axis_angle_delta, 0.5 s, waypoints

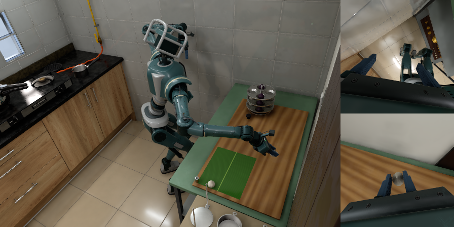R 378 -729 129, 68 -18 -71, -25 -97 0, 30. L 251 299 266, 0 0 -100, 0 -100 0, 110. Base. Camera -265 -1489 1143, 15 78 -61, 95 -27 -12

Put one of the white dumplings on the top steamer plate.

right position: 9.9 17.3 4.6; rotation: 0.01 0.00 1.00 32.1; gripper: 2.9
left position: 0.0 0.0 0.0
base: 0.0 0.0 0.0
